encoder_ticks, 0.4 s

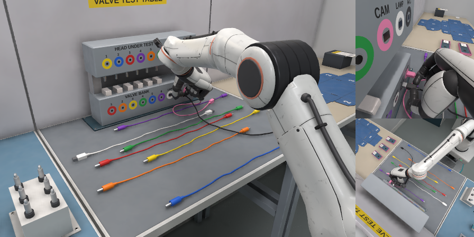R joints 7 43 61 -59 57 95, 890 -205 900, 49 3 -87, 9 -100 2, 1, tips 24 50 154, 26 81 157, 9 64 89, -15 61 80, -31 59 73. Torso joints 357. Base. Camera 37 313 1312, 77 -45 -45, -49 -87 1
2126,2538,2743,1375,2694,3125,1,24,50,154,26,81,157,9,64,89,-15,61,80,-31,59,73,357,0,0,2048

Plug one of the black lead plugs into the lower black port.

2124,2547,2729,1376,2698,3120,0,25,58,150,27,72,152,9,63,90,-15,62,79,-30,59,73,357,0,0,2048
